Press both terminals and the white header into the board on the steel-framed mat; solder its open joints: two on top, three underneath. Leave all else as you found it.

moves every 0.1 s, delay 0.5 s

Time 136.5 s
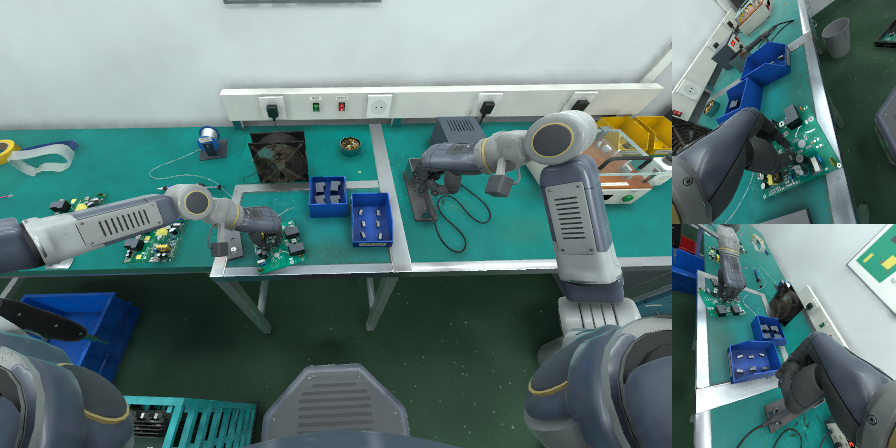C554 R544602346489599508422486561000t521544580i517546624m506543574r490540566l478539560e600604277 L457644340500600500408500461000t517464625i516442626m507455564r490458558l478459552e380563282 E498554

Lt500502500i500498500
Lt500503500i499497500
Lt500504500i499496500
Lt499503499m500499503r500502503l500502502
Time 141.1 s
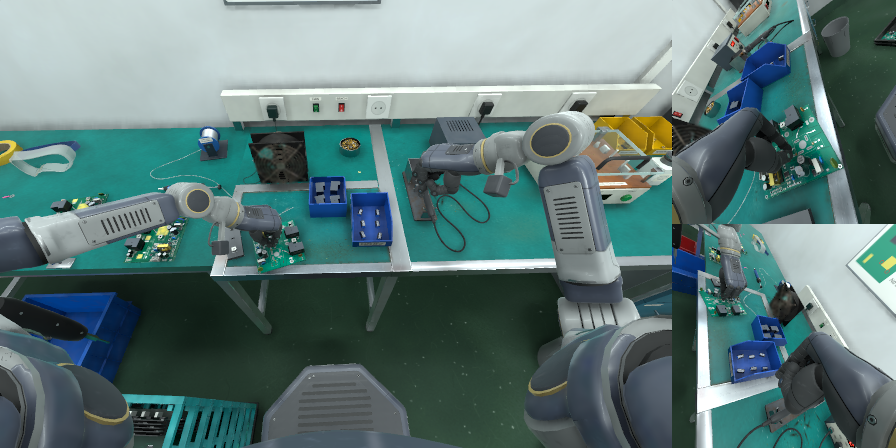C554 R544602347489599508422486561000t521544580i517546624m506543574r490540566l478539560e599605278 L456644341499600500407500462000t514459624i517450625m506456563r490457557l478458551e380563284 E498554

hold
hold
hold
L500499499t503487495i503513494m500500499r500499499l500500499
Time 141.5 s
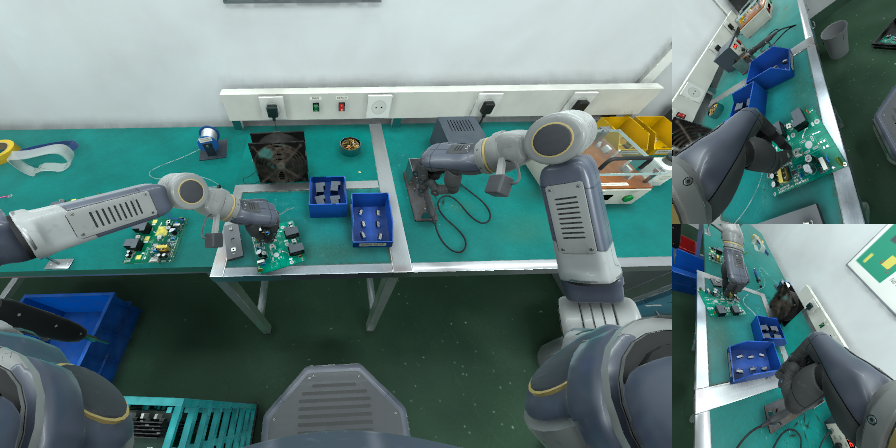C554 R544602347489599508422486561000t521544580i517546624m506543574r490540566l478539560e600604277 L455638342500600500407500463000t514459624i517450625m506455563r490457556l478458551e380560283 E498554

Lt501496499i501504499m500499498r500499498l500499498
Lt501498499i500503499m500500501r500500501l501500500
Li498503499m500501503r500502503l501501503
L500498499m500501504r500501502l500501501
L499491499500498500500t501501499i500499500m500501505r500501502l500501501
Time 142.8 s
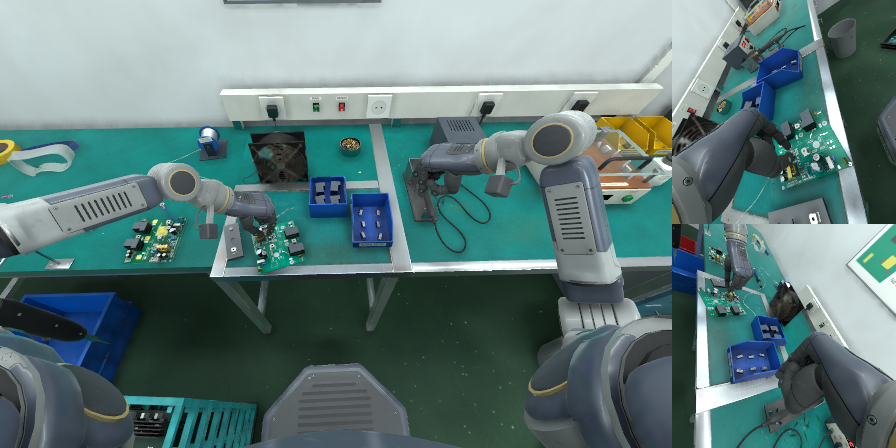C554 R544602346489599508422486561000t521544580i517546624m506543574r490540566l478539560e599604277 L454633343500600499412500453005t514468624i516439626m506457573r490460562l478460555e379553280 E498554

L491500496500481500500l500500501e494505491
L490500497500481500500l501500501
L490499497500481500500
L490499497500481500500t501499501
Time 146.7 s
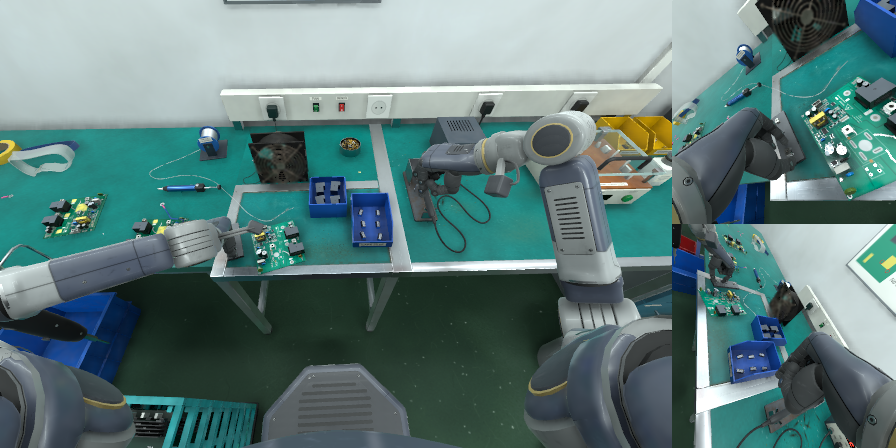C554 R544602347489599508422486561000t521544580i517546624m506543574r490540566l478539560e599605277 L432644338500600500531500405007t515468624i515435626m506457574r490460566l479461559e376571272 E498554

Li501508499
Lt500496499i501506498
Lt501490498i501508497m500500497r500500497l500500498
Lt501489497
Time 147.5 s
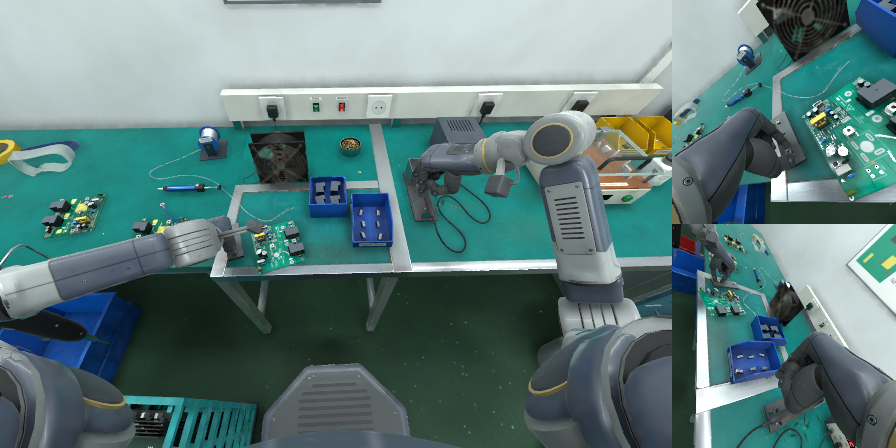C554 R544602347489599508422486561000t521544580i517546624m506543574r490540566l478539560e600605277 L432644338500600500531500405001t515465624i516442626m506457574r490460566l479461559e376571272 E498554

hold
Lm500500497r500499498l500500498
L501498498
L501495498
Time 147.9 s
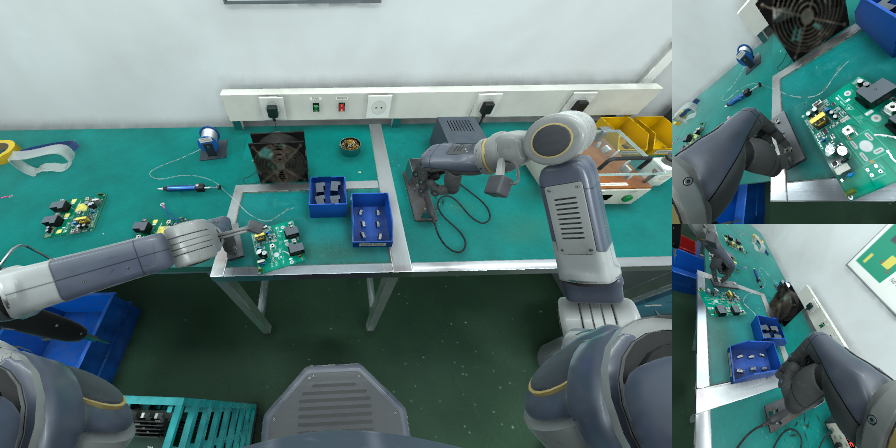C554 R544602347489599508422486561000t521544580i517546624m506543574r490540566l478539560e599605277 L432644338500600500531500405000t515464624i516442626m506456570r490460562l479461556e376571272 E498554

L500492499t501494498i501507498m500499499r499499499l500499499
L500490499t501496499i501505499
L500488499t501495499m500500501r500500501l500500501
L500488500m500501502
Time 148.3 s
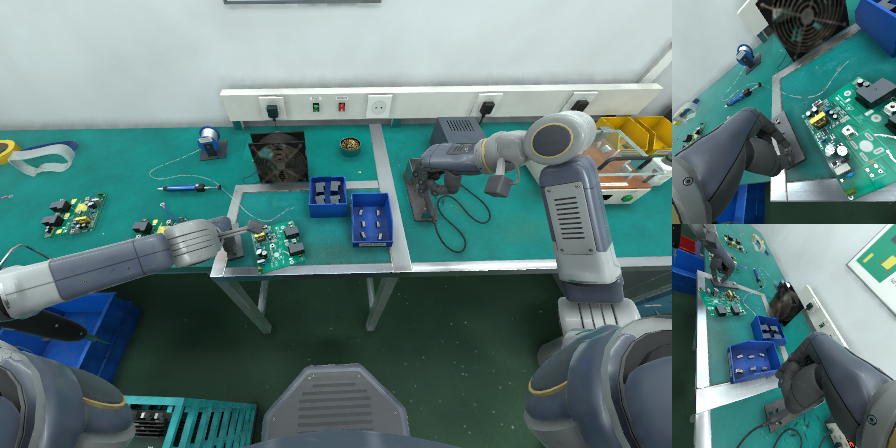C554 R544602347489599508422486561000t521544580i517546624m506543574r490540566l478539560e599605277 L432644338500600500531500405000t515464624i516442626m506456566r490459559l479460554e376571272 E498554

L500493499
hold
hold
hold
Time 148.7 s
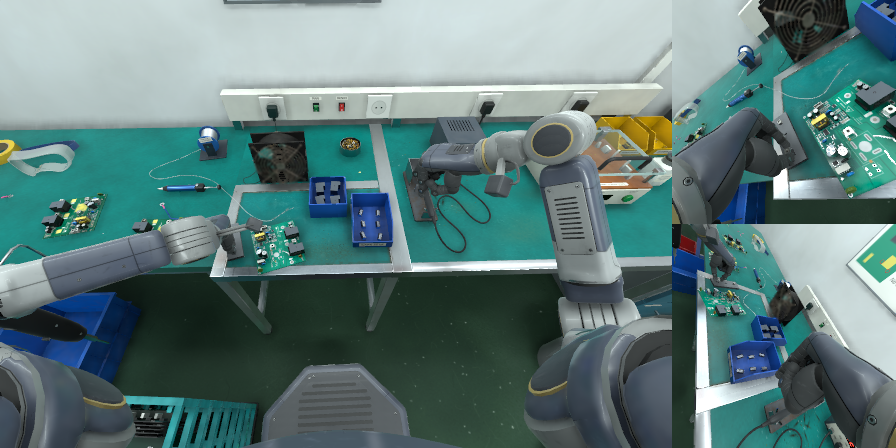C554 R544602347489599508422486561000t521544580i517546624m506543574r490540566l478539560e600605277 L433641338500600500531500405001t515464624i516442626m506455565r490458558l478459553e375569271 E498554

Le500508497
Le502522492
Le503532487
Le506537485
Le509538485
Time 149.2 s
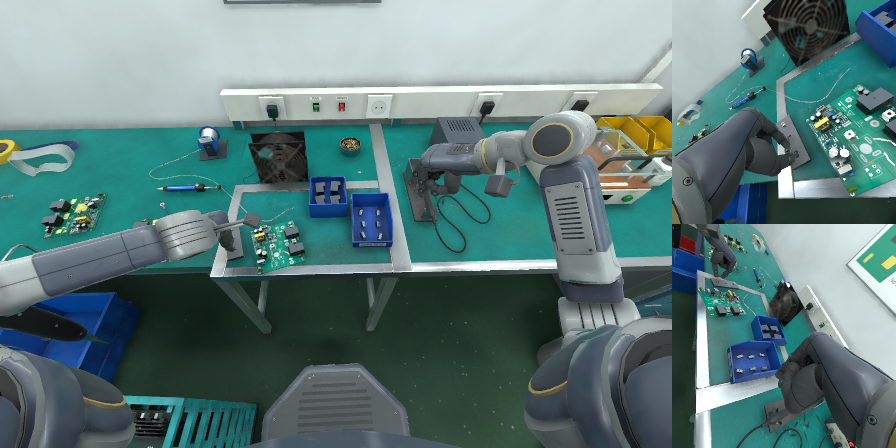C554 R544602347489599508422486561000t521544580i517546624m506543574r490540566l478539560e600605277 L432638337500600499531499405000t515464625i516442626m507456567r490459559l478459554e375568271 E498554

Le512538485
Le515537486
Le517536487
Le519534488
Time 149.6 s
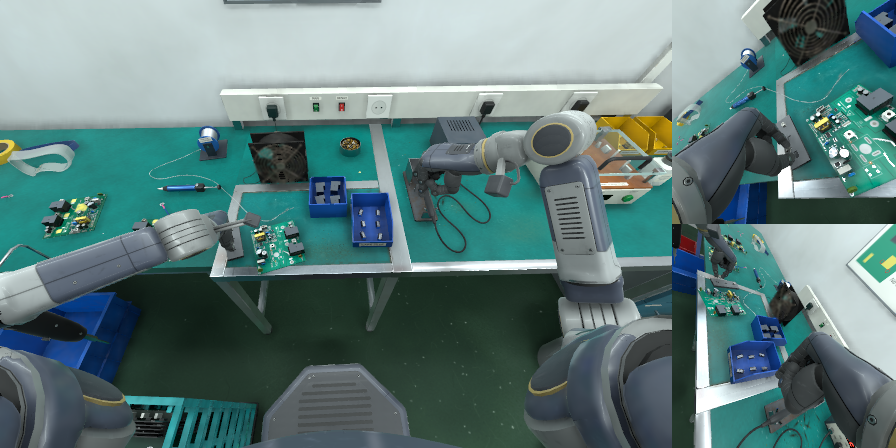C554 R544602347489599508422486561000t521544580i517546624m506543574r490540566l478539560e600605277 L432638337500600499531499405000t515464625i516442626m507456567r490459559l478459554e376580266 E498554

L500499500e521532489
L501495500501502500500e515520494
L503491499500504500500e503504500
L505491498500509501500
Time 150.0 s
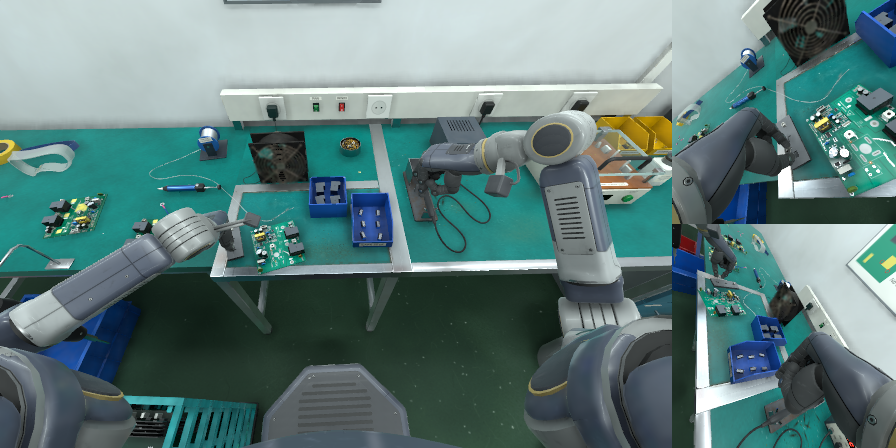C554 R544602347489599508422486561000t521544580i517546624m506543574r490540566l478539560e600605277 L433638338500600499531499405000t515464625i516442626m507456567r490459559l478459554e382597259 E498554

L508495498500514500500
L510499498500517500500
L510500498501518500500
L510500498501519500500
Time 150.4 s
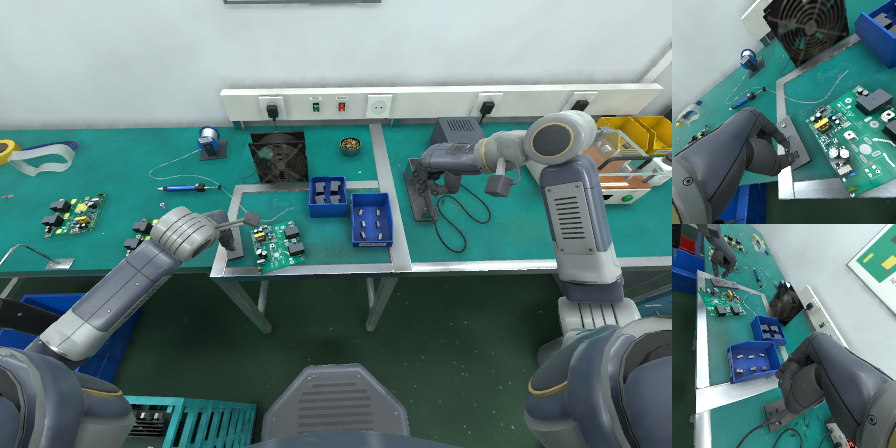C554 R544602347489599508422486561000t521544580i517546624m506543574r490540566l478539560e600604277 L433637338500600500530500405000t515464625i516442626m507456567r490459559l478459554e388605256 E498554

L510499498500519499500
L509499499500518499500
L510500499500518500500
L510500498500518500500e492486504
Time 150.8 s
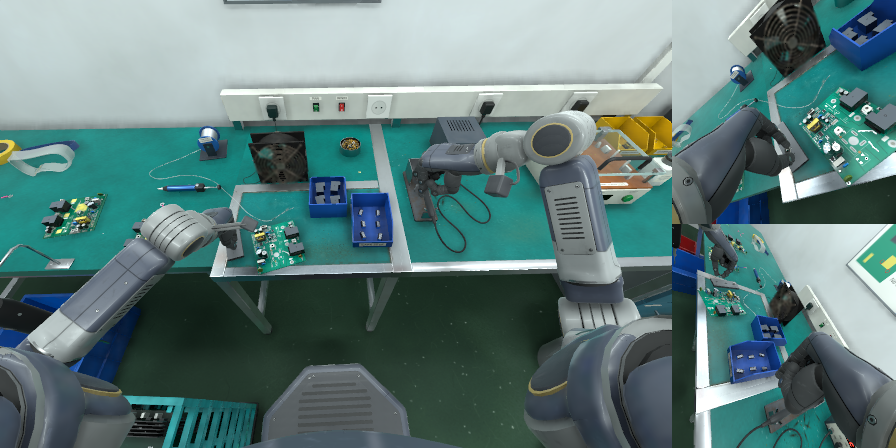C554 R544602347489599508422486561000t521544580i517546624m506543574r490540566l478539560e600605277 L436635337499600500508500400000t515464625i516442626m507456567r490459559l478459554e385602255 E498554

L510499498500518500500
L510499498500518500500
L510500498500518499500
L510500498500518499500
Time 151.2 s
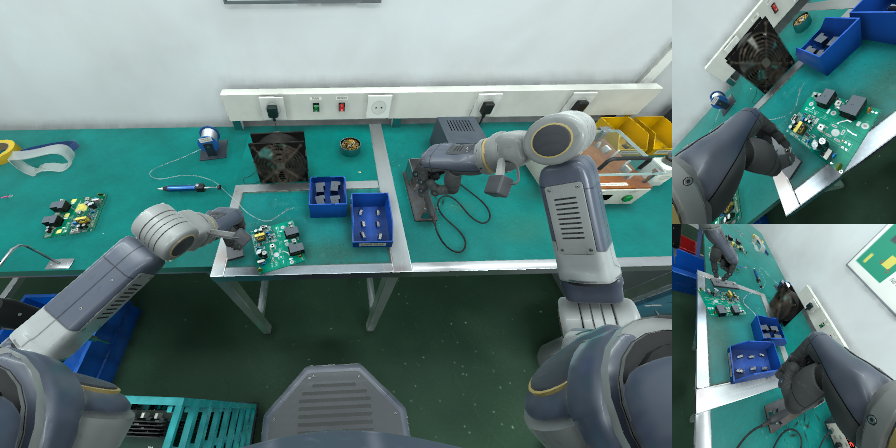C554 R544602347489599508422486561000t521544580i517546624m506543574r490540566l478539560e600605277 L441635337500600500480500402000t515464625i516442626m507456567r490459559l478459554e382598254 E498554

L510499498500519500500
L510499498500519500500
L510500498500518500500
L510500498500518500500e499492513
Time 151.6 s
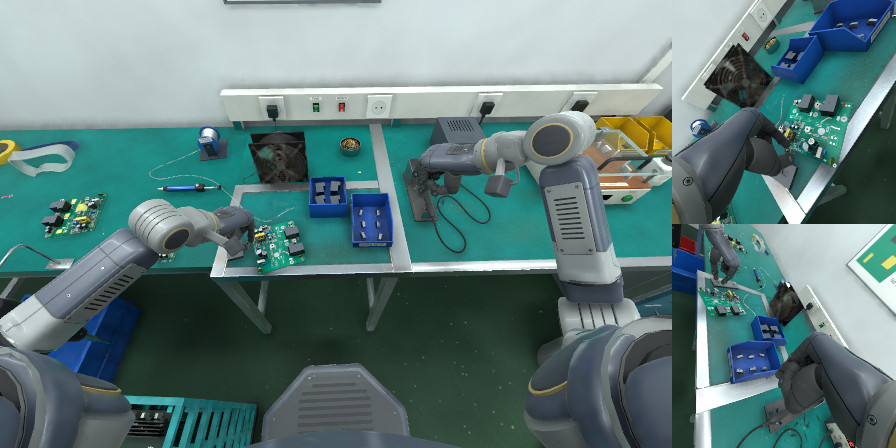C554 R544602347489599508422486561000t521544580i517546624m506543574r490540566l478539560e599605277 L445635336499600500454500411000t515464625i516442626m507456567r490459559l478459554e379592257 E498554

L510499498500518500500
L510499498500518500500
L509500499500516499500
L507500499500513499500
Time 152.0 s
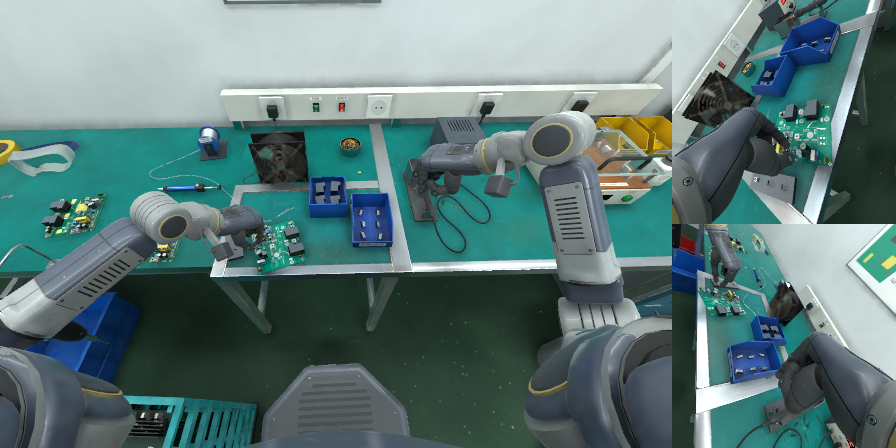C554 R544602347489599508422486561000t521544580i517546624m506543574r490540566l478539560e599605277 L450635336500600500431500428000t515464625i516442626m507456567r490459559l478459554e379589261 E498554

L506500498501511500500
L504503498500507500500
L502507499500504500500
L500507499
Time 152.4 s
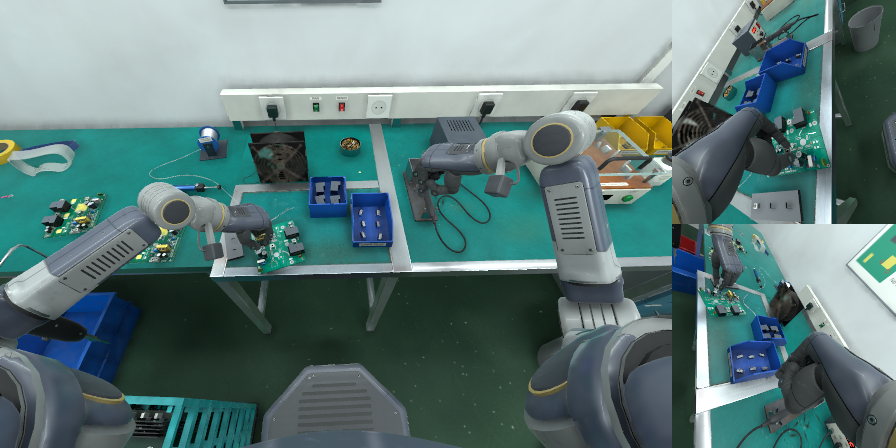C554 R544602347489599508422486561000t521544580i517546624m506543574r490540566l478539560e600605277 L454635335500600500414500449000t515464625i516442626m507456567r490459559l478459554e379587267 E498554

hold
L500500499
hold
hold
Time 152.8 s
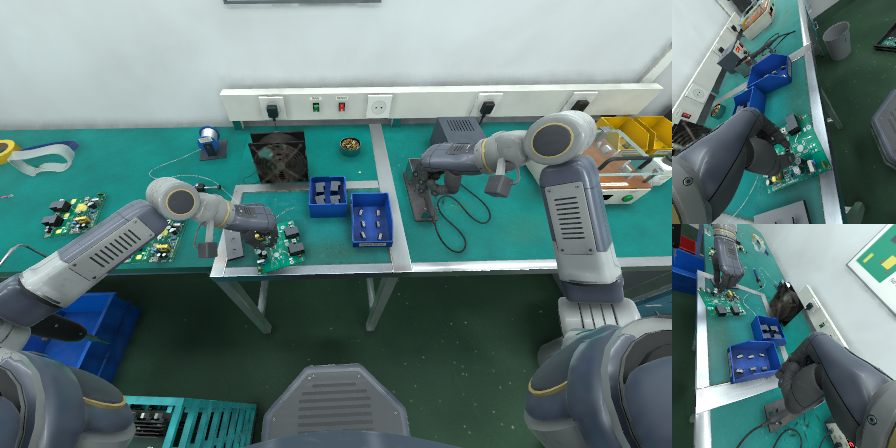C554 R544602347489599508422486561000t521544580i517546624m506543574r490540566l478539560e600605277 L456636335500600500408500461000t515464625i516442626m507456567r490459559l478459554e381588269 E498554

L503500493e498497499
L505501487
L505502484
L505504485
L504507489
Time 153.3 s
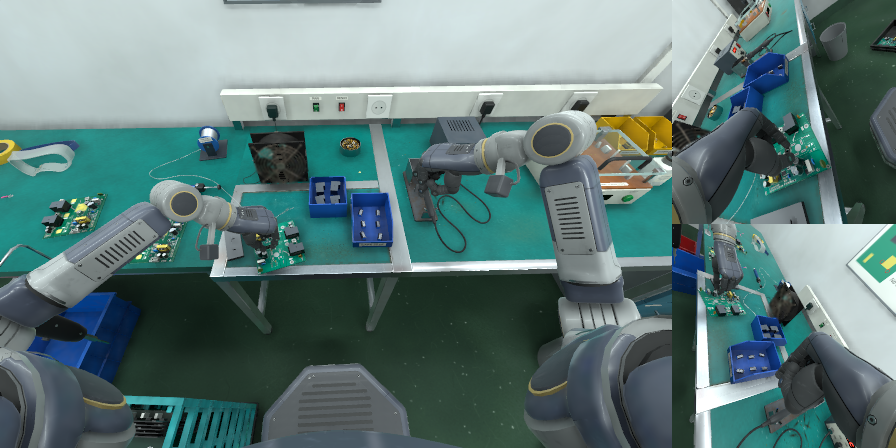C554 R544602347489599508422486561000t521544580i517546624m506543574r490540566l478539560e599605277 L456638335500600500408500462000t515464625i516442626m507456567r490459559l478459554e381588269 E498554

L502510494
L501509498
L500507499
L500506499
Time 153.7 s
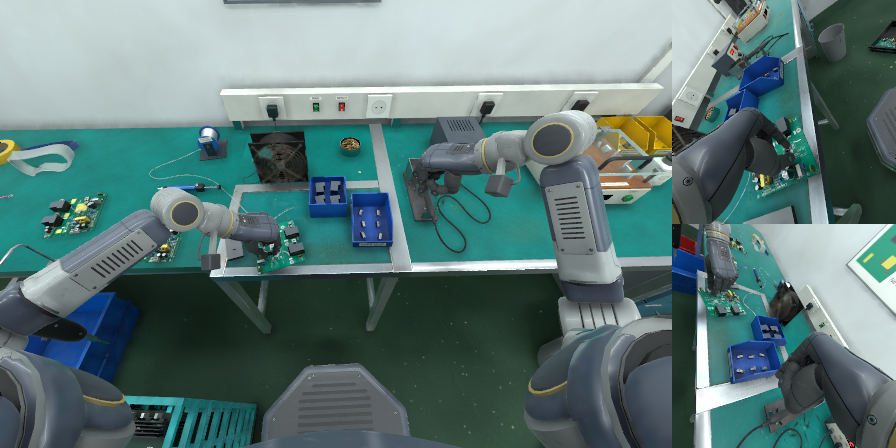C554 R544602347489599508422486561000t521544580i517546624m506543574r490540566l478539560e600604277 L458638330500600500408500462000t515464625i516442626m507456567r490459559l478459554e380588267 E498554

L499505499
L499503500
hold
L501500500
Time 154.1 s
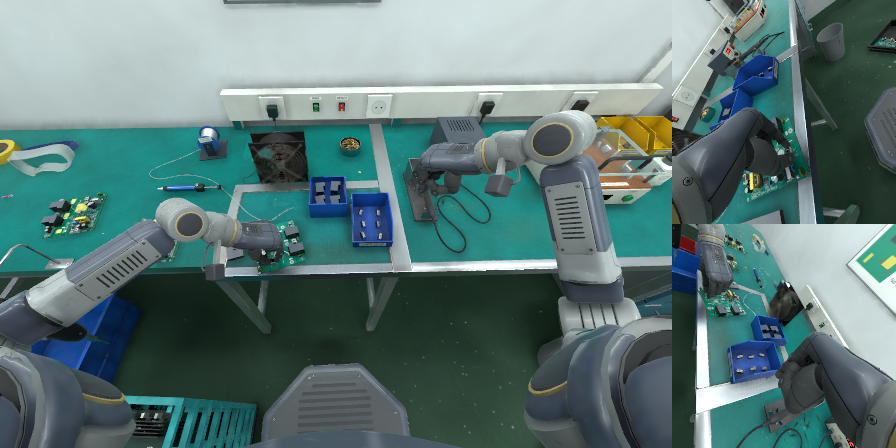C554 R544602347489599508422486561000t521544580i517546624m506543574r490540566l478539560e600604277 L459642328500600500408500462000t515464625i516442626m507456567r490459559l478459554e380590265 E498554

L502500499
L501500498
L500500497
L499500498
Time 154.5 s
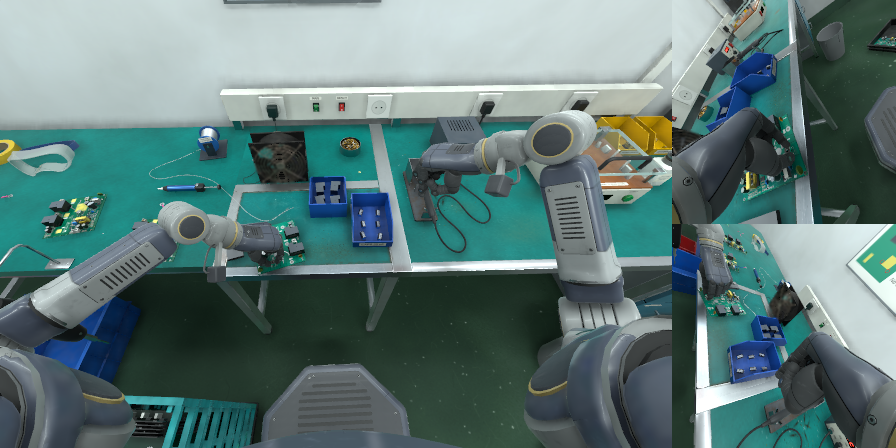C554 R544602347489599508422486561000t521544580i517546624m506543574r490540566l478539560e600604277 L459644328500600500408500462000t515464625i516442626m507456567r490459559l478459554e381591264 E498554

L498500499
L499500500
Li500503499m500500501r500500501
Lt500498500i500501500r500500501
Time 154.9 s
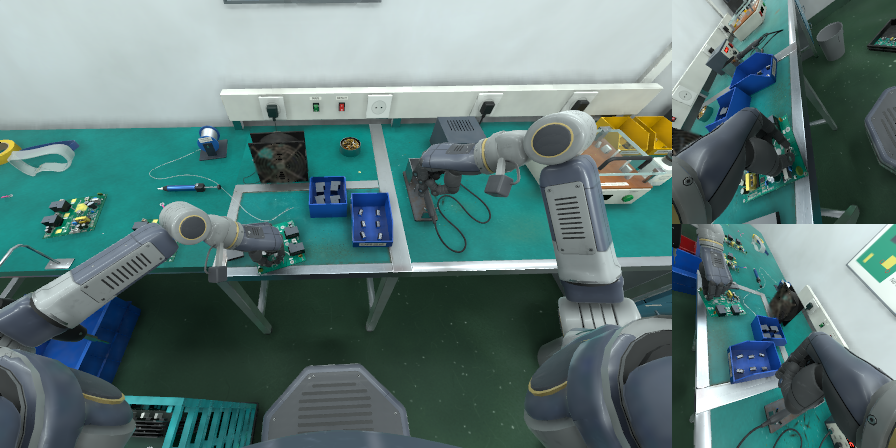C554 R544602347489599508422486561000t521544580i517546624m506543574r490540566l478539560e599604277 L459644328500600500408500462000t515464625i516442626m507456567r490459559l478459554e381591264 E498554

Lt500501500i500499500m500500499r500500499
Lt500502500i500498500m500500499r500500499
Lt500504500i500497500
Lt500504500i499496500
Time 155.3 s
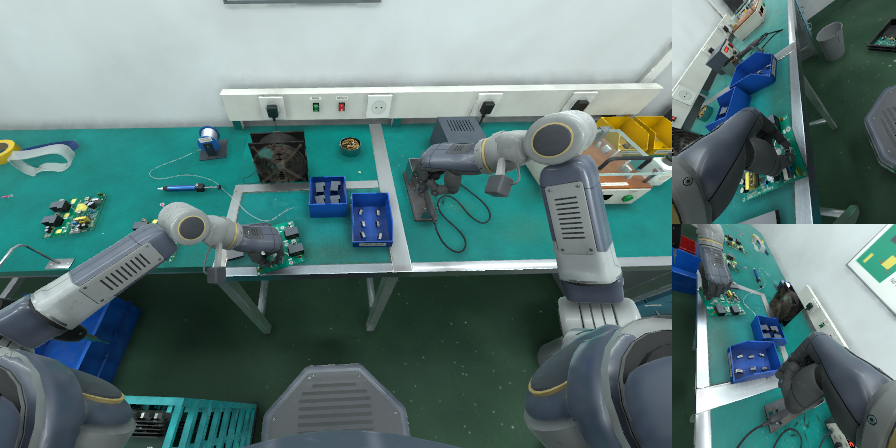C554 R544602347489599508422486561000t521544580i517546624m506543574r490540566l478539560e600604277 L459645328500600500408500462000t515464625i516442626m507456567r490459560l478459554e381592264 E498554

Lt500502500m500500502r500500502l500500501
hold
hold
Li500501499m500500502r500500502l500500502
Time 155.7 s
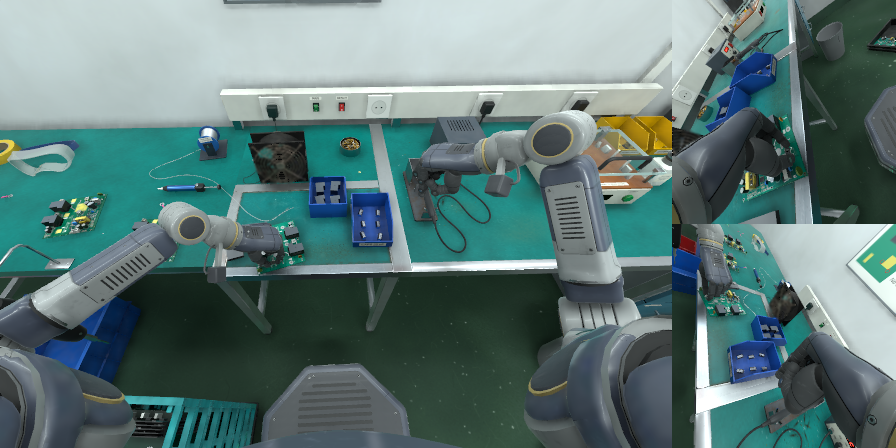C554 R544602347489599508422486561000t521544580i517546624m506543574r490540566l478539560e600604277 L459645328500600500408500462003t515467625i516440626m507456567r490459559l478459554e381592264 E498554

Lm500500502
Lm500500502r500500502
Lt500499500m500500502r500500502l500500502
Lm500500502
L501499499m500500502r500500502
L501495499m499500502l501501501
L500489500t500494499i501504500r500501502l501501501
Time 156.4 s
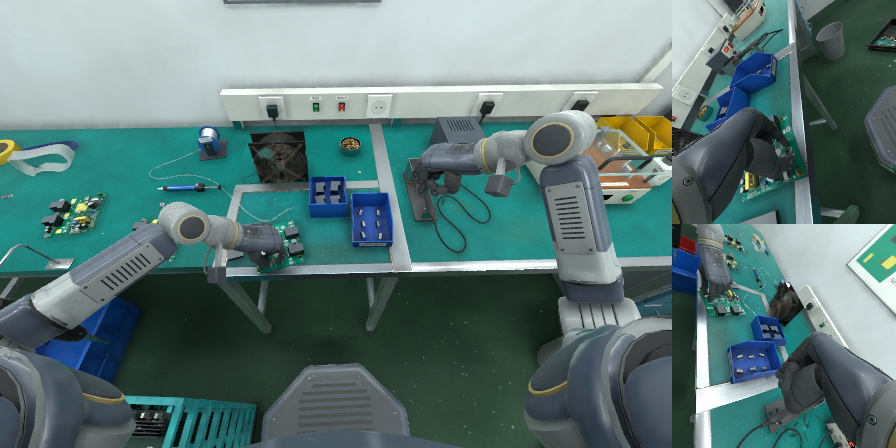C554 R544602347489599508422486561000t521544580i517546624m506543574r490540566l478539560e600604277 L459645328500600500408500462006t515469625i515438625m507456571r490459563l478460557e381592264 E498554

L499486501t500493499i501505500m500500501l501501501
L498485504i501505500m500500501
L496489510t500496500i500505500
L494494516t500497500i500505500e501493512
L493497516t499497500i500505500
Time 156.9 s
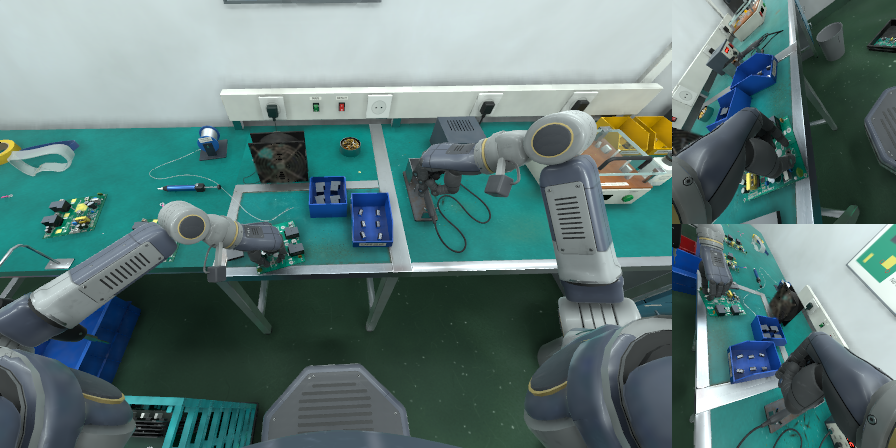C554 R544602347489599508422486561000t521544580i517546624m506543574r490540566l478539560e600604277 L459643328500600500408500462004t515467625i516439626m506457573r490459566l479460559e380591264 E498554

L494498512t500499500
L497499506t500495499i501507498m500500499r500500499l500500499
Lt501492498i502509497m500500497r500500497l500500497
Lt500495498i501505498
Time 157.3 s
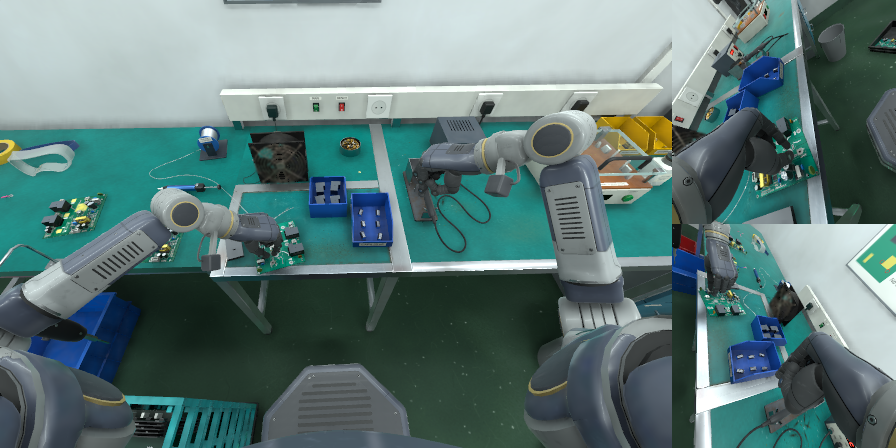C554 R544602347489599508422486561000t521544580i517546624m506543574r490540566l478539560e600604277 L458638332500600500408500462000t515461624i516444626m506457574r490460566l479461560e380589266 E498554

Lm500500497r500500497l500500497
Li500505498m500500497r500500497l500499498
Lm500500497r500499498
Lt501495499
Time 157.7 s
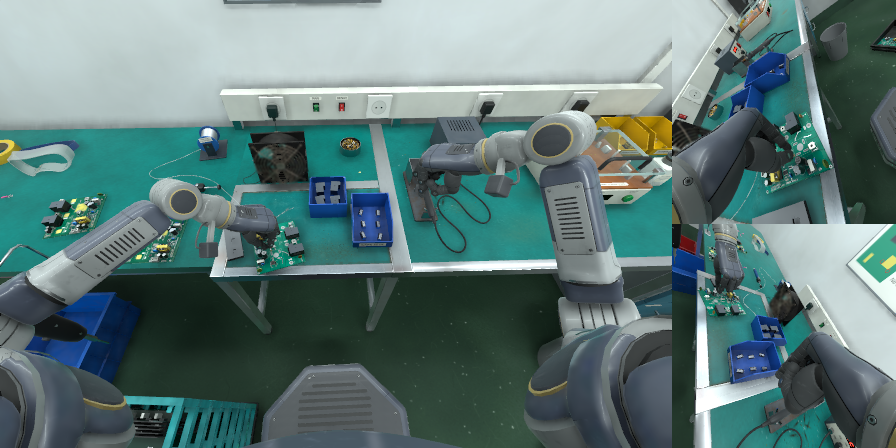C554 R544602347489599508422486561000t521544580i517546624m506543574r490540566l478539560e600605277 L456638336500600500408500462000t515459624i517448626m506457573r490460565l479461558e381588270 E498554

Lt501496499r499499499
L501499498i501504499
L503500491500501500500
L506502483
L508504480500501500500
L507506482
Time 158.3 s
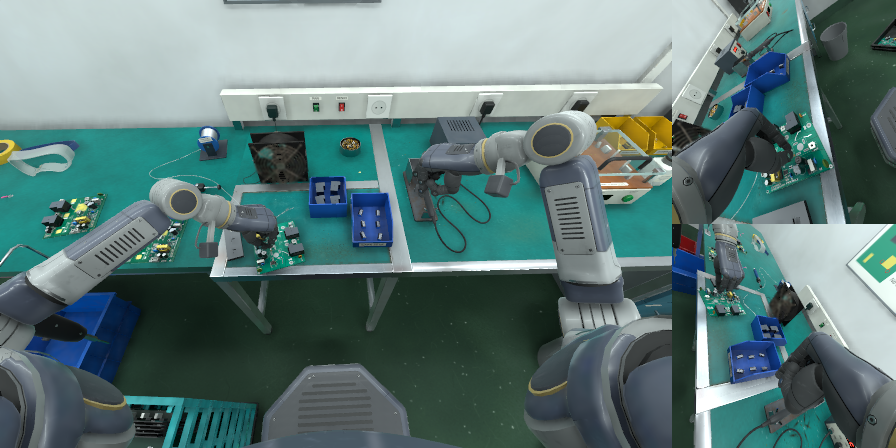C554 R544602347489599508422486561000t521544580i517546624m506543574r490540566l478539560e599605277 L456638336500600500408500462000t515459624i517448625m506457568r490459561l479460555e381588270 E498554

L504510489499501500500
L501513495
L500512499e501502500
L500510500
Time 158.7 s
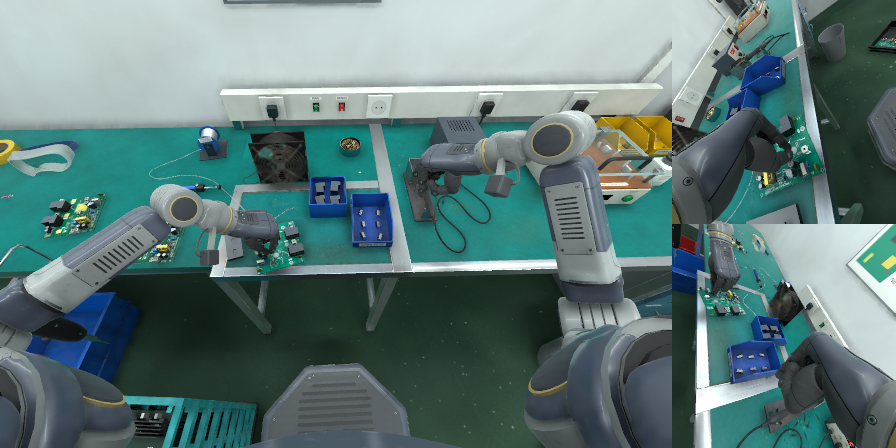C554 R544602347489599508422486561000t521544580i517546624m506543574r490540566l478539560e600605277 L458639331500600500407500463000t515459624i517448626m506457568r490459561l478460555e380589267 E498554

L499510499t500494498i501507498
L499514499t501487495i502513495m500499499l501500499
L499518500500500501500t502482493i503517492m500499498r500499498l500499498
L498521500m500500497r500499497
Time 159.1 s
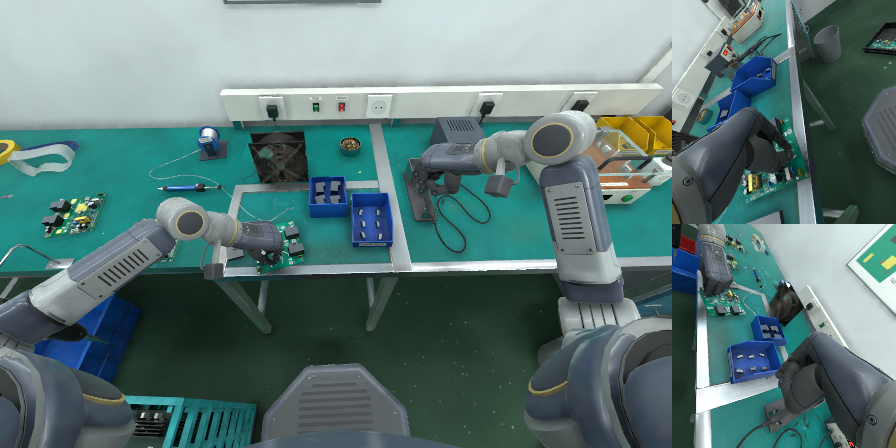C554 R544602347489599508422486561000t521544580i517546624m506543574r490540566l478539560e599605277 L459643328500600499407500464000t515459624i517448626m506457568r490459561l478460555e381591265 E498554

L498522499m500500497l500499498
L498520499m500500497r500499497l500499498
L498513499
L498503499
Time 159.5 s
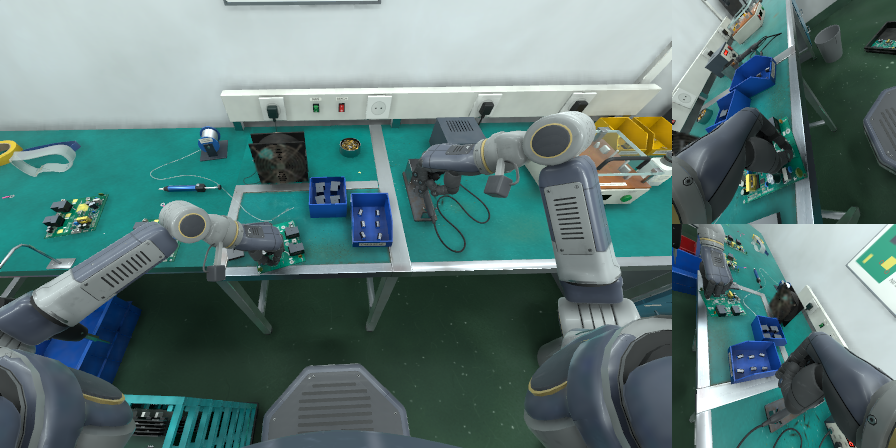C554 R544602347489599508422486561000t521544580i517546624m506543574r490540566l478539560e599605278 L459644329501600501407501463000t515459624i517450625m506456567r490459560l478459554e381592266 E498554

L498493500
L498483501i503517493m500499499
L496482508r500499499
L493489516e500491512
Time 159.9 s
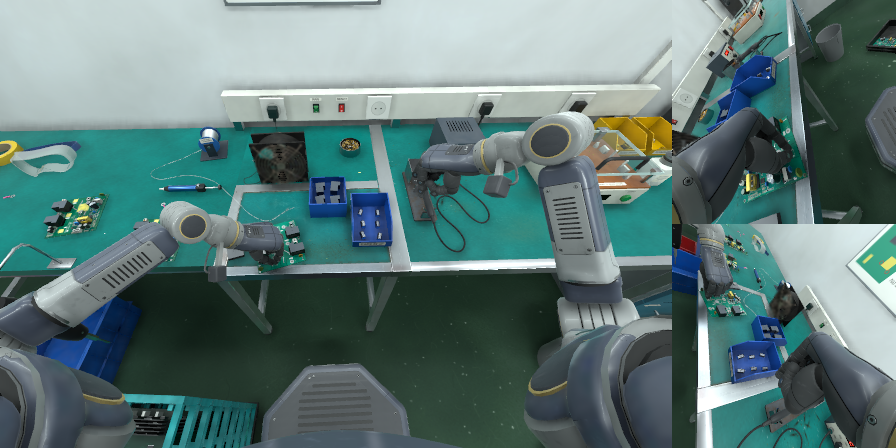C554 R544602347489599508422486561000t521544580i517546624m506543574r490540566l478539560e599605278 L459644329500600501407501463000t514459624i517449625m506456564r490458557l478458552e381591266 E498554

L492495518
L494498515
L497499507
hold
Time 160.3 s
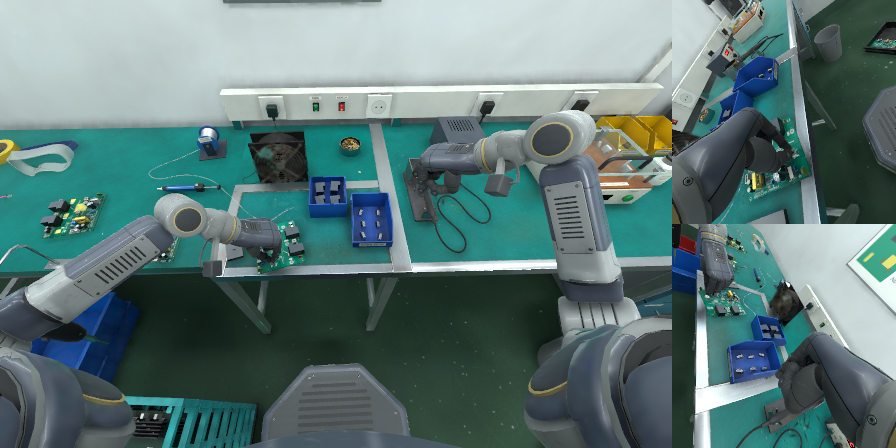C554 R544602347489599508422487561000t521544580i517546624m506543574r490540566l478539560e600604277 L459640329500600500407500464000t514457623i517449625m506455563r490457556l478458551e380590265 E498554

L500499499t501492497i500510496m500499498r500499498l500499498
Lt501498499i500503499m500500499r500500499l500500499
Li500503499m500501502r500501502l501501501
Lt501497499m500502505r500502504l501502503
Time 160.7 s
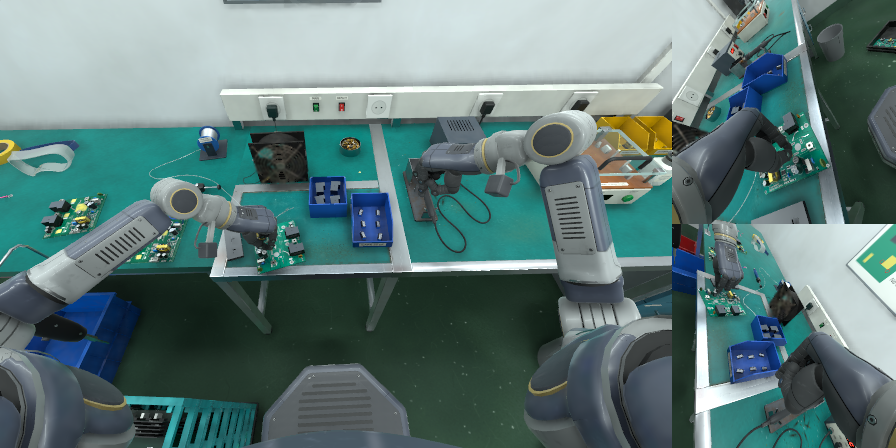C554 R544602347489599508422486561000t521544580i517546624m506543574r490540566l478539560e600604277 L456638336500600500407500464000t514457623i518449626m506455563r490457556l478458551e381587270 E498554

Lr500501504l501502503
Lm500500503r500501503l501501502
Li501503499m500500502l501500502
Lt500503500i499494501
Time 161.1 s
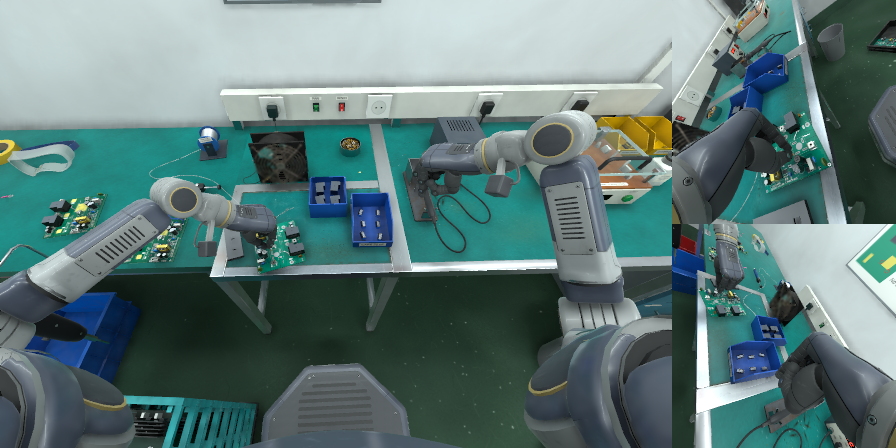C554 R544602347489599508422486561000t521544580i517546624m506543574r490540566l478539560e600604277 L456638336500600500407500464000t514459624i517448626m506455562r490457555l478458551e381587270 E498554

Lt500519503i498478503m500500503r500500501
Lt499532503i498457500m500500505r500500502l500500501
Lt500548499i499457498m500500502r500502503l500500502
Lt501537496m500500502r500502504
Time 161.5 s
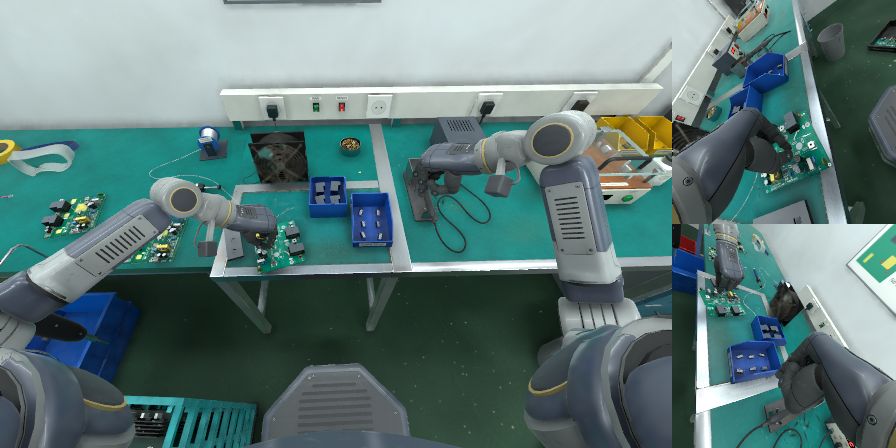C554 R544602347489599508422486561000t521544580i517546624m506543574r490540566l478539560e600605277 L456638336500600500407500464000t514459624i517448626m506456567r490458559l479460554e381587270 E498554

Lt501522496i500485496m500500503l500500502
Lr500500502
Ll500500502
Lt500496501i500503501r500499501l500501502
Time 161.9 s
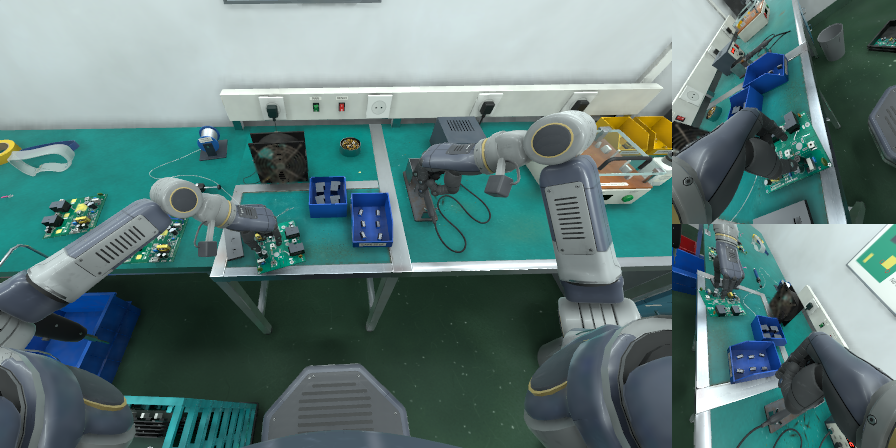C554 R544602347489599508422486561000t521544580i517546624m506543574r490540566l478539560e599605277 L456638336500600500407500464043t514491627i515409627m506456571r490459562l479459556e381587270 E498554

L499493500500499500500t500485501i500516501
L498484500500497500500t501484500i500518498
L494485502500492500500t500487496i500514494
L490493505500486500500t500490490i501513483
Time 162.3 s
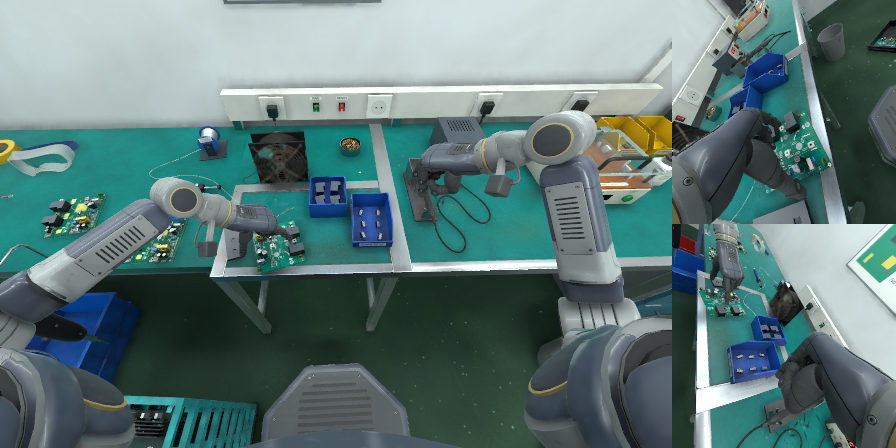C554 R544602347489599508422486561000t521544580i517546624m506543574r490540566l478539560e599605277 L456638336500600500407500464072t515513623i515394623m506456574r490460565l478459558e381587270 E498554

L488499507500483500500t501489484i501511486e496497492
L488501507500482500500t501490487i501510491e496497492
L488501506501481500500t501488492i501509498e497499492
L488501506501481500500t500490497i501512500
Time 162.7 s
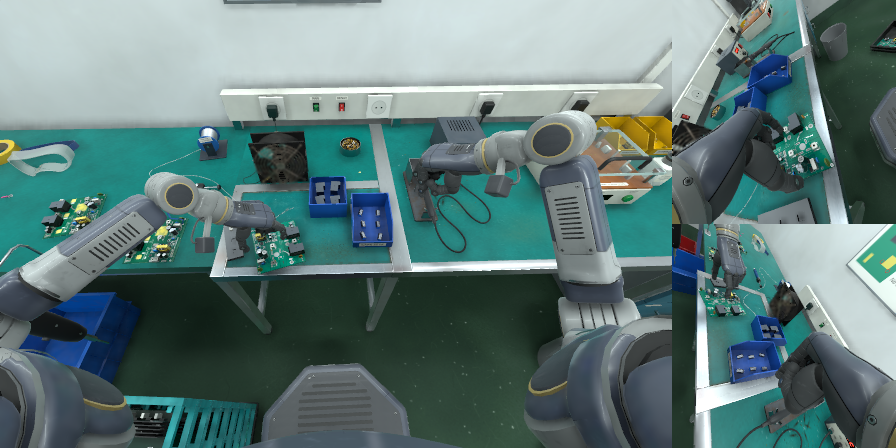C554 R544602347489599508422486561000t521544580i517546624m506543574r490540566l478539560e599605277 L454633337500600500409500458046t515496623i515413622m506456574r490460566l478460559e380586270 E498554

L487500507500481500500t501489499i501505500
L488500507500481500500t501492500i501505500
L488500507500482500500
L488501506500482501500t499506500i500504499
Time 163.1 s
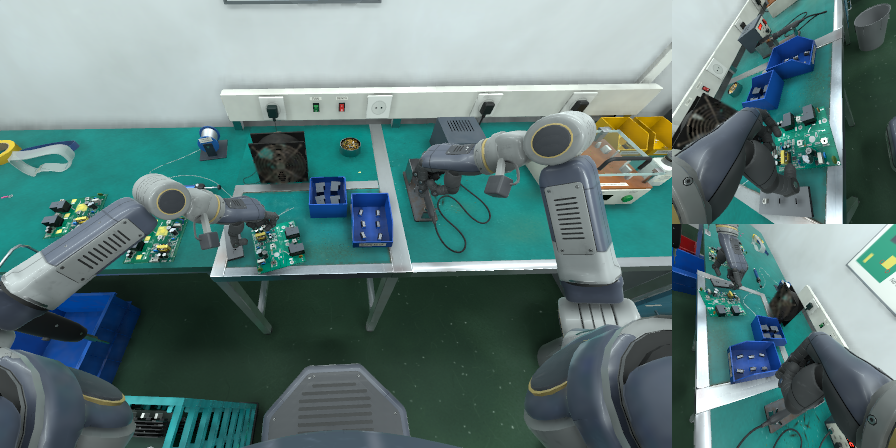C554 R544602347489599508422486561000t521544580i517546624m506543574r490540566l478539560e600605277 L450633340500600499421500438028t516484608i516426608m506456574r490460566l478460559e378585267 E498554

L487500506500481501500t499506500i500501500
L488500507500481500500t500498500
L488500507501481500500t501496500
L488501507501482500500t501495500e504506502
